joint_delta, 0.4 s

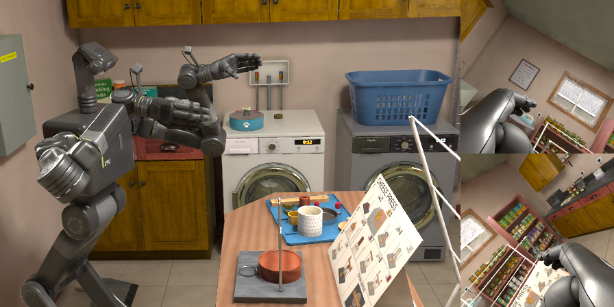R joints 98 50 -59 131 -145 93 -30, 476 -159 524, 80 57 -16, 59 -81 4, 96, tips 15 -12 123, 21 106 124, 4 106 125, -13 107 122, -28 104 102. L joints 67 23 -15 130 0 -95 91, 485 221 575, 91 -40 -8, -40 -82 -41, 96, tips 15 12 123, 21 -106 124, 4 -106 125, -13 -107 122, -28 -104 102. Torso joints 347. Base. Camera 1057 -1454 874, -34 88 -32, 94 35 -3

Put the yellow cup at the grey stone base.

R503501502505503504501500 L503500501505501495499500 B595472465
